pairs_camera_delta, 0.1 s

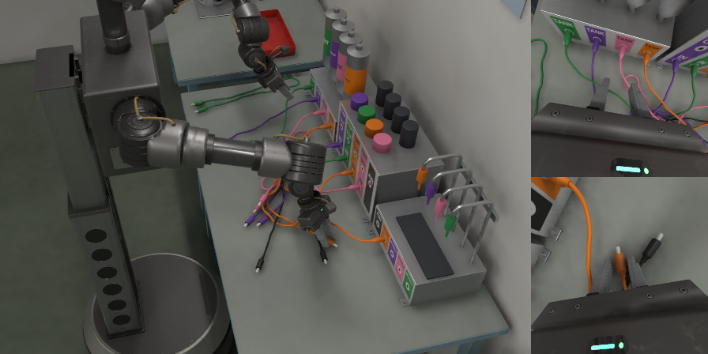R 183 181 1811, 41 81 42, -56 58 -59, 28. L 74 -282 2075, 56 49 67, 23 68 -69, 34. Base. Camera 1420, -1 -71 -70

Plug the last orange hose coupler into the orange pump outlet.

R: position x=+0 y=+0 z=+0 rotation rx=+0.1 ry=+0.0 rz=+0.0 grip=-28 | L: position x=+0 y=+0 z=+0 | base forward=+0 left=+0 turn_left=+0.0
